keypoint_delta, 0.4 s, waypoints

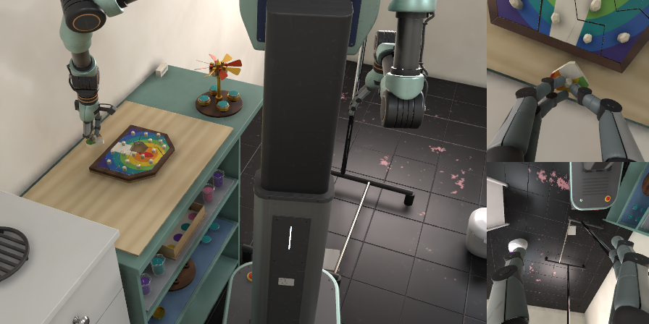R 423 986 1473, 0 100 0, -100 0 10, 126, tips 0 -75 146, 12 74 147, -12 74 147. L -475 1070 1451, -11 98 14, -11 13 -99, 3, tips 0 11 146, 12 -11 148, -12 -6 146. Base. Camera 1955, 1 63 78, 100 -1 0

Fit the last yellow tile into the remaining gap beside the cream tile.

R500500500500500500500500500 L519500505517499520538499501t500496499i500506498m500499500 B500500500
